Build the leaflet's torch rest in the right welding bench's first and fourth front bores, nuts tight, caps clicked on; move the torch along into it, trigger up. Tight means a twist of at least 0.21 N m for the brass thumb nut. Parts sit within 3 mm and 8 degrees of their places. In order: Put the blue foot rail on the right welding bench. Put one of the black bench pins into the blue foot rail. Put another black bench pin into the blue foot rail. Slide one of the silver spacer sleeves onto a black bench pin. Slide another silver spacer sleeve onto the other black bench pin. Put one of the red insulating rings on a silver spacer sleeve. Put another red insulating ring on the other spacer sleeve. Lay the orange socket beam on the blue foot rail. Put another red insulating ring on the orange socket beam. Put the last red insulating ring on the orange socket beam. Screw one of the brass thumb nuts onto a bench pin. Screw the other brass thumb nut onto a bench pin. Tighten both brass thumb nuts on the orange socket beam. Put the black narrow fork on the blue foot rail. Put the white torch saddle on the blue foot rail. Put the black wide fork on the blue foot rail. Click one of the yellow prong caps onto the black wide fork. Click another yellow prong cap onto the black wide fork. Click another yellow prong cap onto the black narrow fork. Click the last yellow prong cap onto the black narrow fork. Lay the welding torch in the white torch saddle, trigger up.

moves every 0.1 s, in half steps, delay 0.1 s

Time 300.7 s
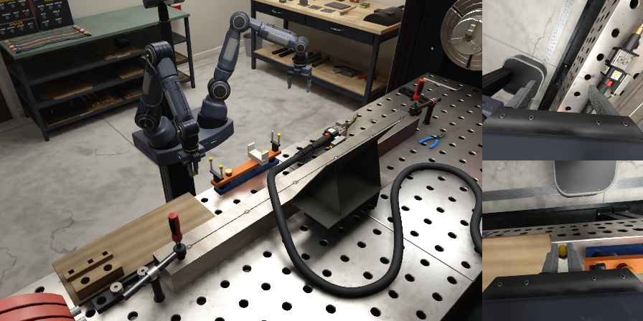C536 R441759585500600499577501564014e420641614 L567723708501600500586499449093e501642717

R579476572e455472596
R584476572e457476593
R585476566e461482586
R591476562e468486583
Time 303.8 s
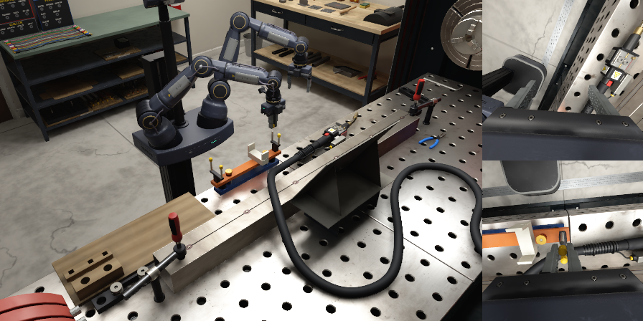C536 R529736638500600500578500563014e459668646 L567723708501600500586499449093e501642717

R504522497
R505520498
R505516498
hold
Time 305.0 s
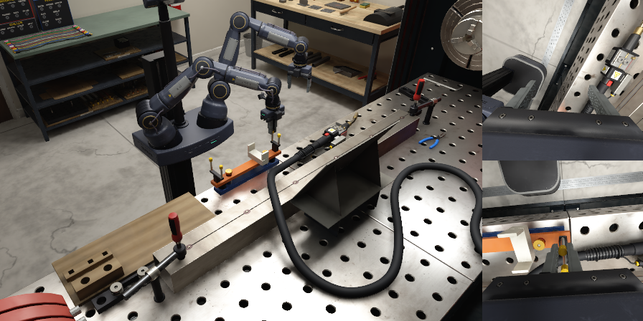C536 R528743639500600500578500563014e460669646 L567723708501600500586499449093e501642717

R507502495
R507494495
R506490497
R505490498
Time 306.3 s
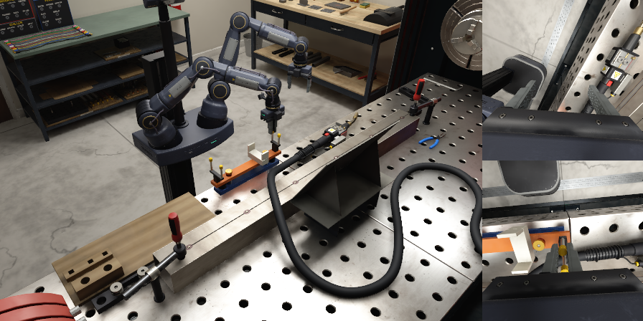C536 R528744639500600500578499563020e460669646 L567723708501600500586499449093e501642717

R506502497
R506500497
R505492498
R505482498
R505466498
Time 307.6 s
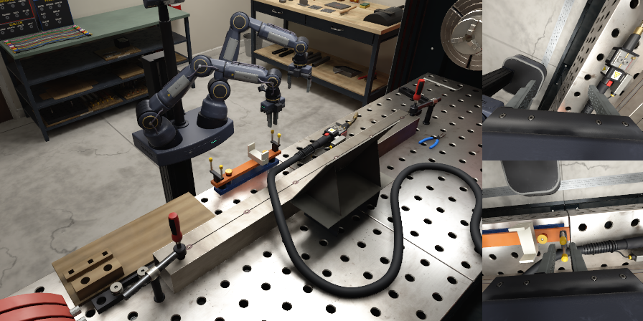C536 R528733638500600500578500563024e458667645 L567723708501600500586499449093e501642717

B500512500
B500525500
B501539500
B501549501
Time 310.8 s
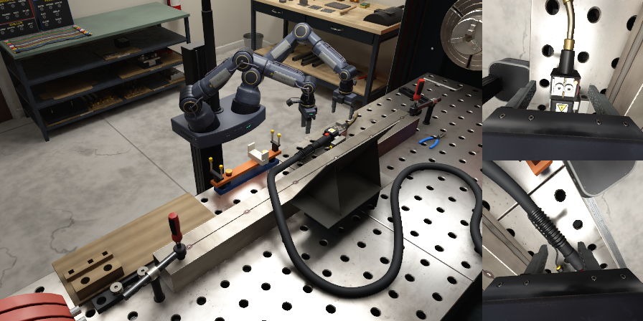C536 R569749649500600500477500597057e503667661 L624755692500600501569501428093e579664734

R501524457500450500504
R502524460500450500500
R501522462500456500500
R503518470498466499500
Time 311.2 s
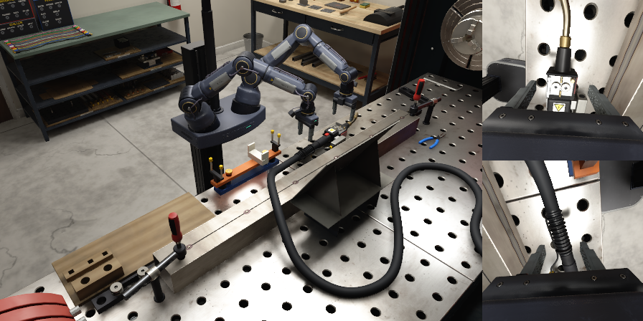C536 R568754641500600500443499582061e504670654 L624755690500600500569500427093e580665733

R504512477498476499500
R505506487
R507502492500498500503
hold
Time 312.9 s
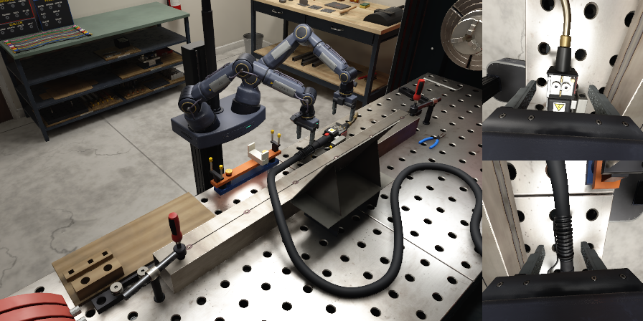C536 R567756637501600500432500573064e504671650 L624755690500600500569500427093e580665733

R505548498 L506548497499502502500
R505560498 L506560497
R505566498 L506564497
R506562497 L506560497e488484537
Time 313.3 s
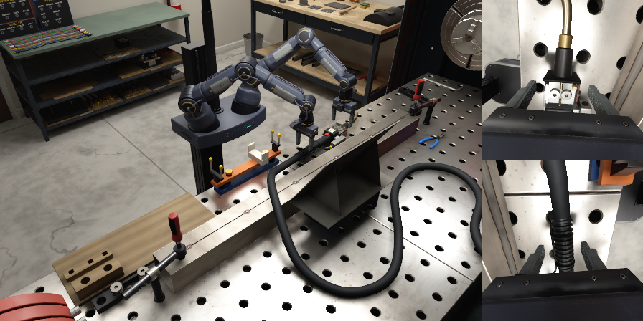C536 R567767638500600500432500573064e506674649 L624766690500600500568500427093e583669732

R506558497 L506556497e488484537
R506552497 L505552496e488480534
R505540496 L504540497
R506528497 L504528497
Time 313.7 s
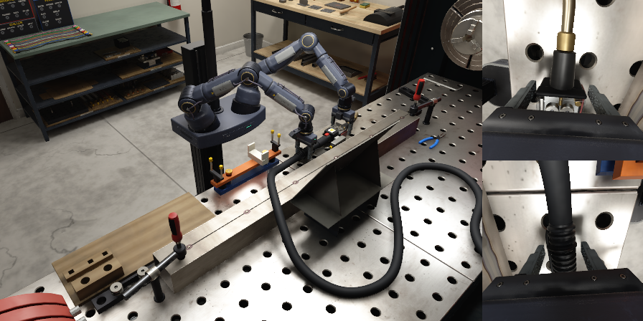C536 R567778638500600500432500573064e509680649 L624777690500600500568500427093e587675731

R507516495 L505514496
hold
R506502497
R506502497499500502460 L505502496500500500460
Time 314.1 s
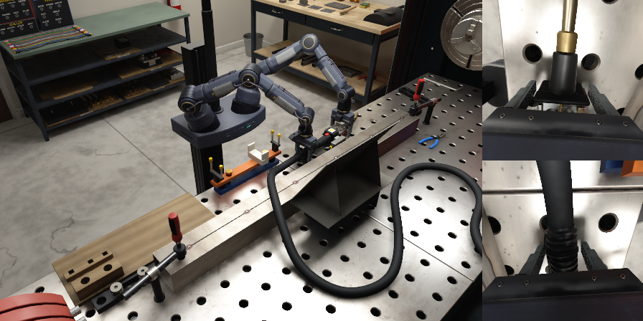C536 R567781637500600500432500573064e510682648 L624780690500600500568500427093e588677730

R506502497501500503460 L505502496500500500460
R506502497502500501460 L505502496500500500460
R506502497500500500460 L505502496500500500460
R506502497500500500460 L506502497500500500460
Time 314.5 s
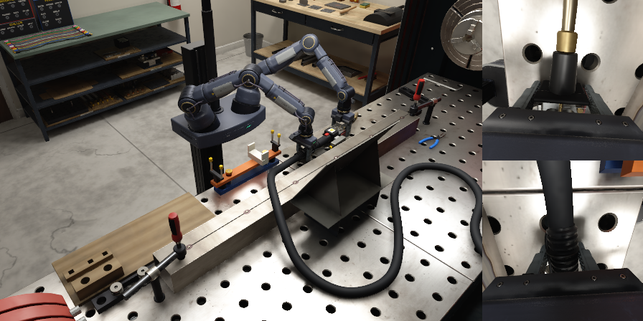C536 R567781637500600500432500573048e510682648 L624780690500600500568500427077e588677730

R506502497500500500490 L506502497500500500490
R506502497500500500490 L506502497500500500490
R506502497500500500490 L506502497500500500490
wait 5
R506488497 L505486496
R506468497 L505468496
R507440495 L505436496
R506420494 L504416493
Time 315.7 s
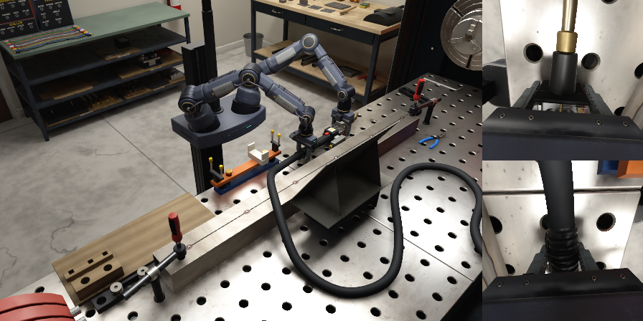C536 R567778638499600500432499573048e509681649 L624778690499600500568500426078e588676731

R504406493e447402541 L504400493
R506408494 L504402493
R502408492 L502404492
R496412491 L498410487500502500500
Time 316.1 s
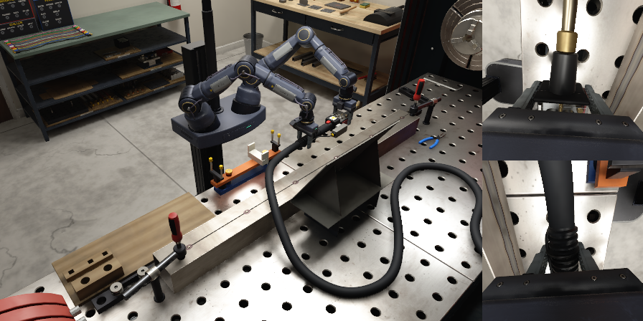C536 R567760637500600501432499573048e504672650 L624759690500600500568500427078e582667733

R485414489498504499500 L493412480498504499500
R469418485498508499500 L483416470498508499500
R451430482497510501500 L470430456500512500500
R437442478499514502500 L461444446500514500500
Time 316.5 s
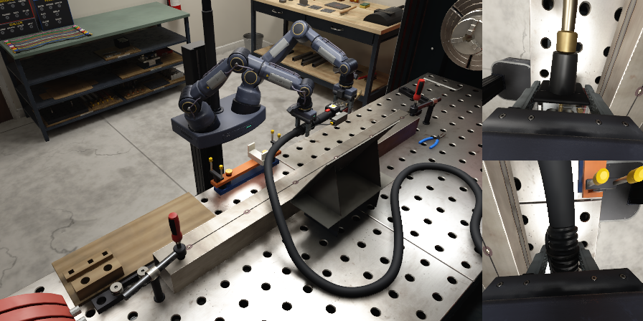C536 R562743636500600501434500575048e497662650 L621741687500600500566500424078e576660734

R424458476499518502500 L454458435498518499500
R417472476497518501500 L450472430498520499500
R412484476499520502500 L444484427497520501500
R412490476499520502500e387430533 L444490425498522499500
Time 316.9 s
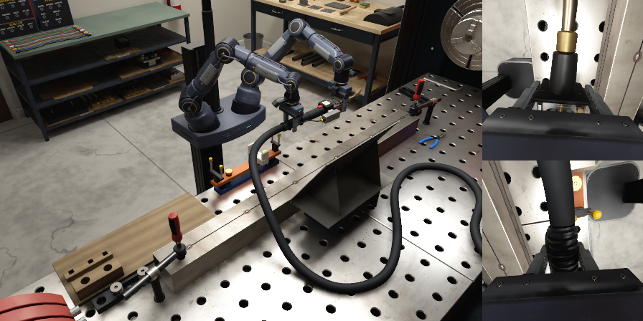C536 R546734631500600500444500583048e483651649 L610733675500600501556501417078e573658729

R416492478499520502500e389438534 L445492426497522498500
R417492481499520502500e387444530 L444492425496522500500
R418492479499520502500e382450526 L442492424497522498500
R419492480501520503500e381456525 L444492425497522498500
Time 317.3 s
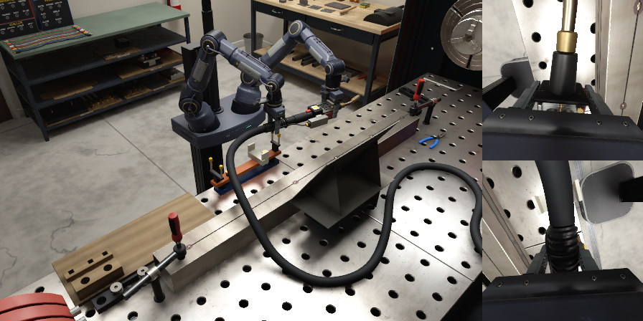C536 R526734627500600500457501591048e469643650 L596733660499600502543502410078e573658721

R421492481501520503500e379460524 L443490422497522498500
R422492484502522501500e374466524 L443490422495522497500
R424492485502522501500 L441490421495522497500
R428492485501522503500 L443490422494522499500
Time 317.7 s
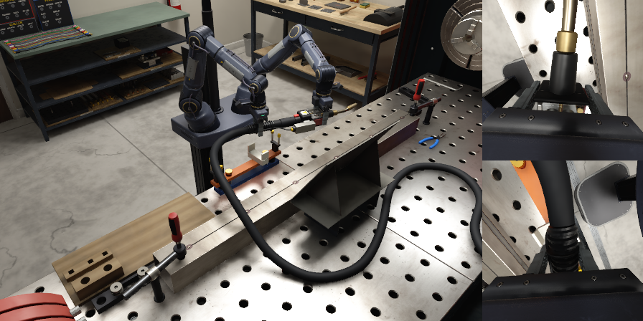C536 R509733623500600499472501596048e456638650 L583733645499600502529502404078e572661711

R431492484501522503500 L443490422494522499500
R430492486502522501500 L439490420494524499500
R432494487503522502500 L438490419495524497500e473478492
R436494487503522502500 L440490418494524499500e474480490
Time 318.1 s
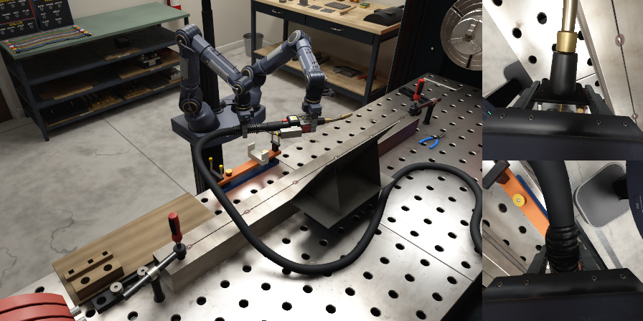C536 R493733619500600499486501599048e444636651 L569733630499600503514503401078e570664699

R438494488503522502500 L439492417494524499500
R439496491503522502500 L439490417492524498500
R439498491503522502500 L437490416492524498500
R443500491505522503500 L437488416492524498500
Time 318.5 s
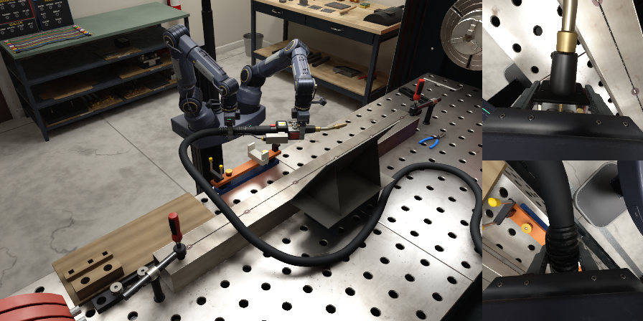C536 R478733616500600498502502600048e431636651 L556733616499600503499503400078e564670684

R444500489507520504500 L436488414491524500500
R447500488507520504500 L437486412491522500500
R446502479 L436484418491516500500
R444504464506502506500 L436484430489506499500
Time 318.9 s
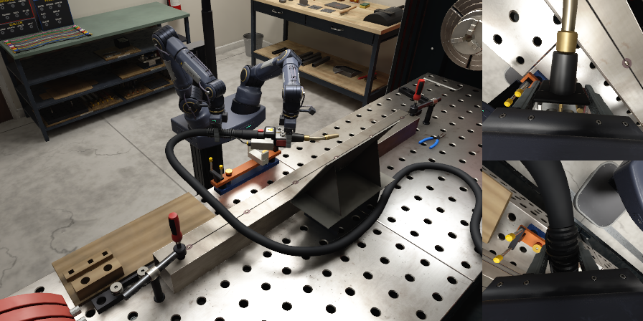C536 R465733613500600499516501599048e420638651 L541733602499600504485504401078e553678670

R455506449506486506500 L453484462488490498500
R464510438505470507500 L465484492489474499500
R484510438506464506500 L479484513489468499500
R499512444509464505500 L483490527493466501500
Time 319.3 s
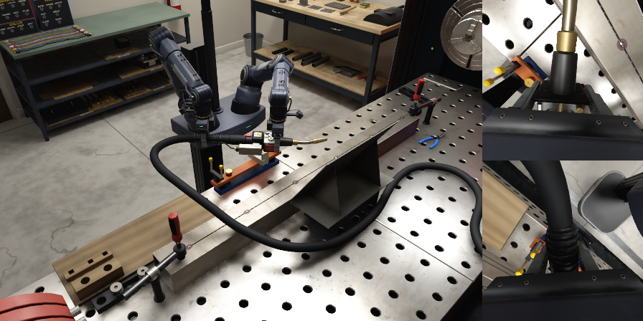C536 R452733602500600498507502600048e419638651 L529734597501600504493504400078e546678666

R509510443509464505500 L483496534494464503500
R511506440506464506500e495500502 L483494534495464502500
R510500441503464506500 L482494536495464502500
R513498441502464505500 L484494537493464501500e508424576
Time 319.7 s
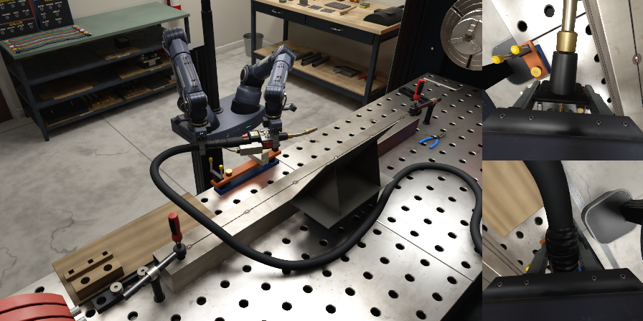C536 R450734589500600498479502598048e435637646 L525734606500600503521503402078e549670673

R523498446501466503500 L489496535494466499500e504430575
R529496445501464503500 L487496536493464501500e495428575
R529494448502464505500 L483496534493464501500e488428574
R533498454500466504500 L484500532493466501500e486432570
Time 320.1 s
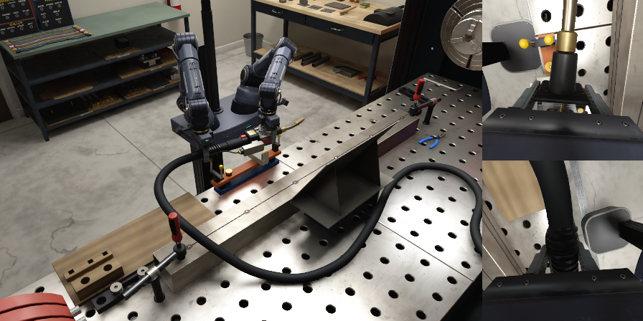C536 R453736579501600499452501588048e445641638 L521736616500600503548502412078e550664680

R526508466500476504500 L491508520493476501500e487442559
R513516480500488504500 L496514507494488499500
R505508487 L502508497
R502498492
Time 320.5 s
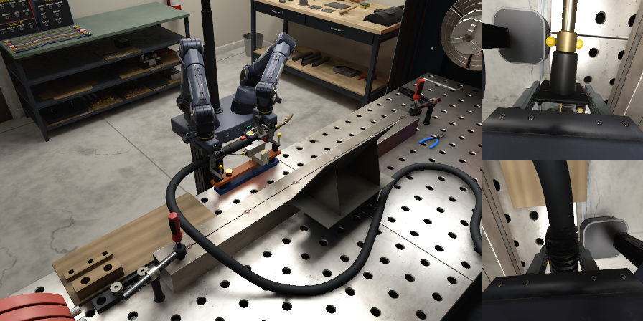C536 R458739573502600500437501578048e450644632 L518739622500600503563502422078e550660683

hold
hold
R500492491
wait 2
R499500490 L499500493
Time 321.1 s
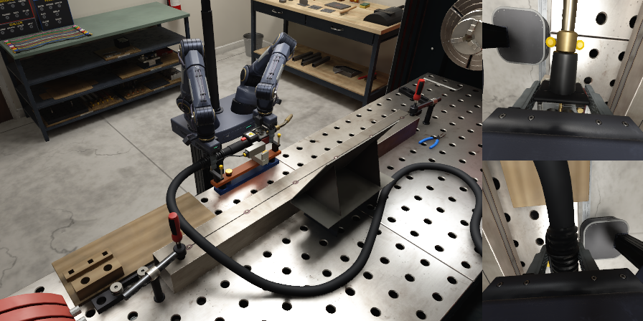C536 R458740573502600499437502577048e450644631 L518740622500600503563502423078e550661683

R496510491 L499508493
R496516491 L500514491
R498516492e469478535 L502514492
R499518490e471478534 L502516492
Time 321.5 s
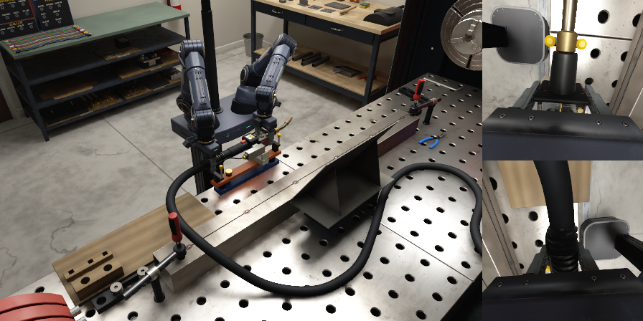C536 R458744573502600499437502577048e451645630 L518744622500600503563502423078e550661682

R500518491e465478533 L502516492
R498520492e465478531 L501516494
R499522493e465478529 L501518494
R500522491502500505500 L502518492494500499500
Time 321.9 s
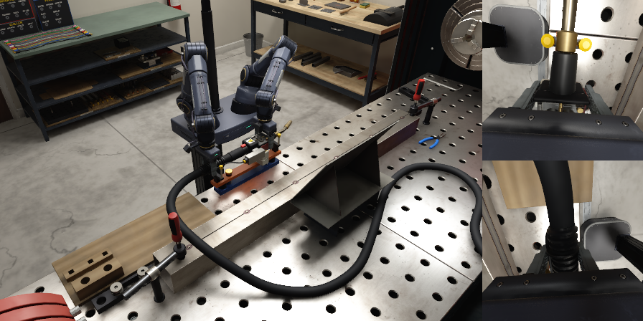C536 R458750573502600499436502577048e454647628 L518749622500600503563502423078e551663680

R501520489 L502516492496498500500
R502516488502498505500 L502514492
R502512488500498504500 L502510492494498499500
R501510489 L502508492
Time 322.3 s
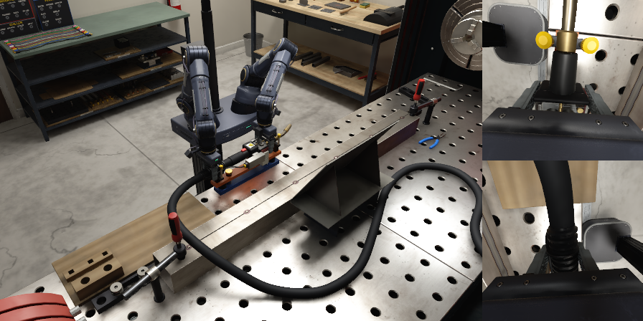C536 R459755572501600500435501576048e455649625 L518755622499600503564503423078e551665679

R499508493 L502504492
R499504493 L502500492
hold
hold
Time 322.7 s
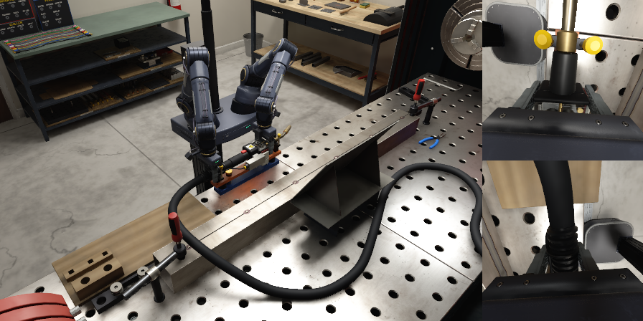C536 R459757572502600499435502576048e456650623 L518756622500600502565502424078e551666678

R499504493502500505519 L502506492495500502519
hold
hold
hold
hold
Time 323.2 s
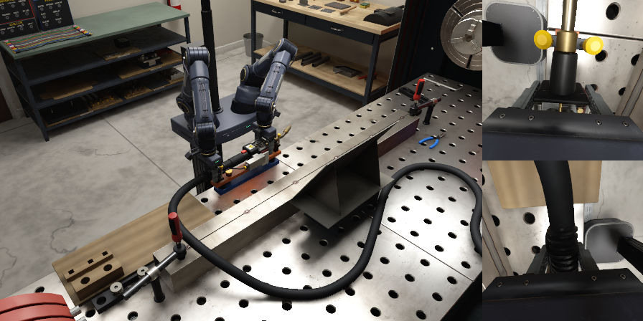C536 R459757572502600499435502576052e456650623 L518756622500600501565501424086e551666678

hold
hold
L499502497500500500500
R501492494 L500494496
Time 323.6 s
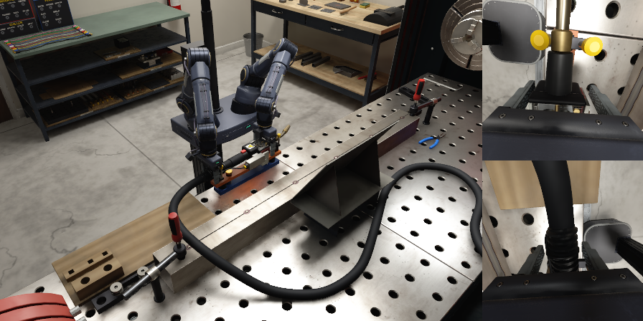C536 R459757572501600500435500576067e457651623 L518757622500600500565500424097e551666678

R499480493 L500482496
R499462493 L500466496
R500442491 L500448496
R501430494499500502503 L500434496
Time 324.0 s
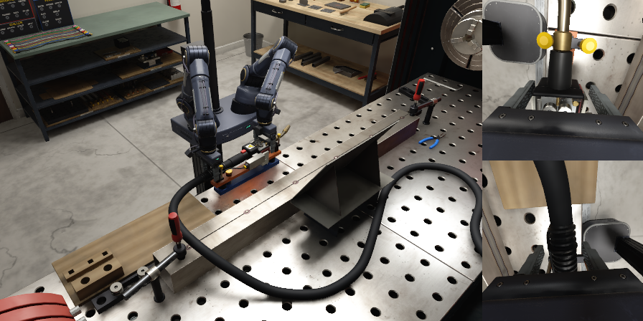C536 R459752572501600500435500576067e455649625 L518751622500600500565500424097e551664680

R498426495 L500428496
R493424501498502503515 L494428503500500500504
R486418508 L484424512
R478424520501500503526 L476430526502500501511
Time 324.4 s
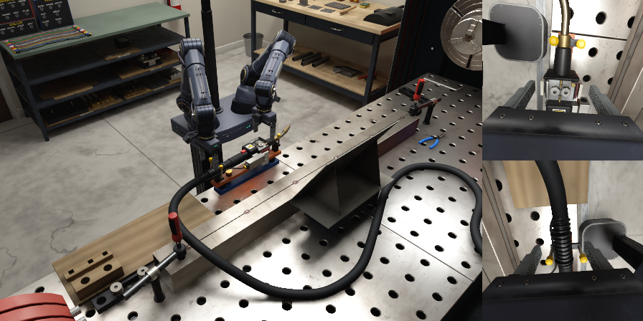C536 R457736573500600499435500576082e450644632 L517736623500600500565500424097e550658685

R473428528 L471436532
R474446529501500503514 L472448530500500500503
R483468518 L479466520500500500500
R493480508 L490482510
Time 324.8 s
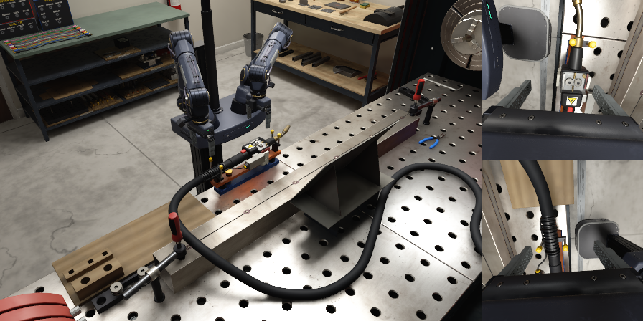C536 R452723580499600499435500576110e439639641 L511723630500600499565499424110e547652692

hold
hold
hold
L500500496
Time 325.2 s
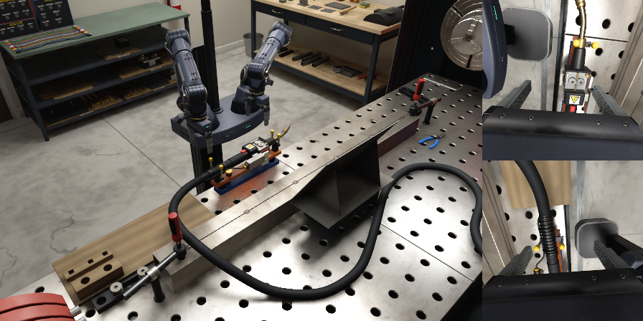C536 R451722581500600499435501576110e436638643 L510722631500600500565500424110e547651694

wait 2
R506502497 L498498495
hold
L498500495
R507500495
hold
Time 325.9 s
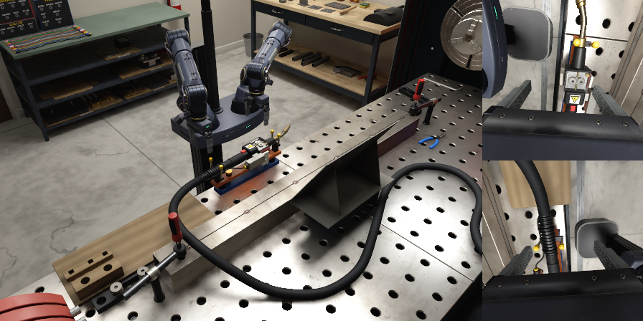C536 R451722581500600499435501576110e436638643 L510721631500600500565500424110e546651694

hold
R506500494503500504500
hold
hold
hold
